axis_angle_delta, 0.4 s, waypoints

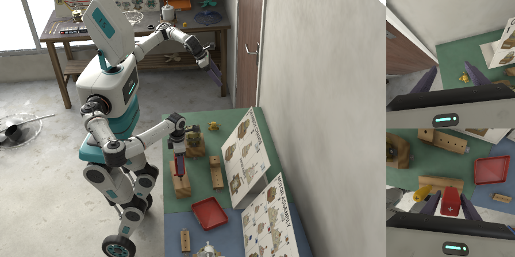R 419 -249 160, -1 -1 -100, 36 -93 0, 62. L 524 317 279, 53 8 -85, 16 -99 0, 90. Base. Camera 777 -1525 1456, -17 76 -63, 98 18 -4

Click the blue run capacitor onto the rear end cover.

right position: -0.1 0.0 8.7; rotation: 0.05 -0.20 0.98 0.5
left position: 0.0 0.0 0.0
base: 0.0 0.0 0.0
